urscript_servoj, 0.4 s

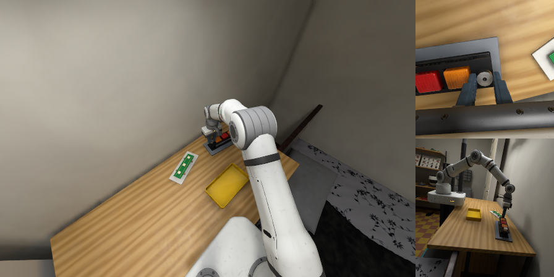R joints -61 54 74 -1 53 -13, 384 573 965, 0 -1 -100, -96 27 0, 25. Torso joints 606. Base. Head 45 50. Camera -22 204 1633, 46 45 -77, 71 -71 0
servoj([-1.0587, 0.9365, 1.2868, -0.0089, 0.9307, -0.2354])
rq_move(197)
set_torso([0.606])
set_base([0.000, 0.000, 0.0000])
set_head([0.7828, 0.8711])

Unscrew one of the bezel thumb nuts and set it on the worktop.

servoj([-1.0574, 0.9334, 1.2872, -0.0068, 0.9286, -1.1444])
rq_move(209)
